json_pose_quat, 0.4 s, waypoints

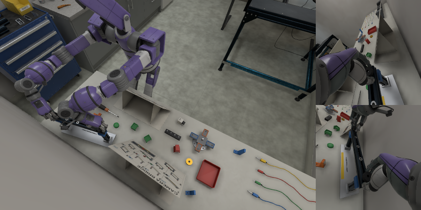R 656 -152 207, 0 0 -100, 40 91 0, 34, tips 15 22 124, 23 71 125, 6 70 125, -10 40 66. L 589 150 207, 0 0 -100, 45 -90 0, 32, tips 15 -24 125, 23 -70 125, 6 -72 126, -10 -40 66. Base. Camera 725 619 1063, -45 -25 -85, -50 87 1
{"right": {"position": [0.656, -0.152, 0.207], "rotation": [0.000, 0.207, 0.978, 0.001], "gripper": 0.034, "thumb": [0.015, 0.022, 0.124], "index": [0.023, 0.071, 0.125], "middle": [0.006, 0.070, 0.125], "ring": [-0.010, 0.040, 0.066]}, "left": {"position": [0.589, 0.150, 0.207], "rotation": [0.001, 0.973, 0.229, -0.003], "gripper": 0.032, "thumb": [0.015, -0.024, 0.125], "index": [0.023, -0.070, 0.125], "middle": [0.006, -0.072, 0.126], "ring": [-0.010, -0.040, 0.066]}, "base": [0.000, 0.000, 0.000]}

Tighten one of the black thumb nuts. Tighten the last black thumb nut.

{"right": {"position": [0.655, -0.151, 0.207], "rotation": [0.001, 0.253, 0.967, -0.002], "gripper": 0.028, "thumb": [0.015, 0.026, 0.124], "index": [0.023, 0.073, 0.125], "middle": [0.006, 0.065, 0.125]}, "left": {"position": [0.589, 0.151, 0.207], "rotation": [-0.001, 0.984, 0.180, 0.001], "gripper": 0.009, "thumb": [0.016, -0.042, 0.120], "index": [0.023, -0.061, 0.123], "middle": [0.006, -0.062, 0.123], "ring": [-0.010, -0.040, 0.063]}}
